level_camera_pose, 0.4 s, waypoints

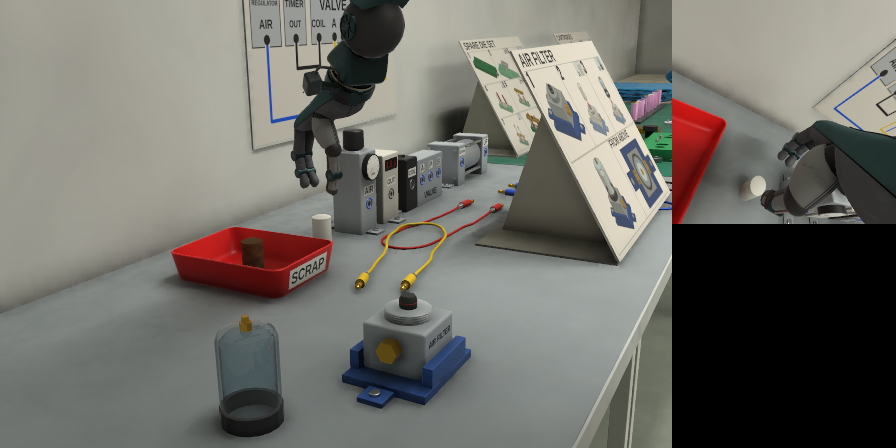R -30 202 946, 0 100 0, -55 0 84, 46, tips 15 16 124, 21 77 126, 4 77 125. Camera 297, -1 27 96, 100 3 0
R492551487500600500445500584046t500500500i500500500m500500500

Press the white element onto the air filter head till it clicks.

R492559486500600500445500584035t501510499i500492499m500496499
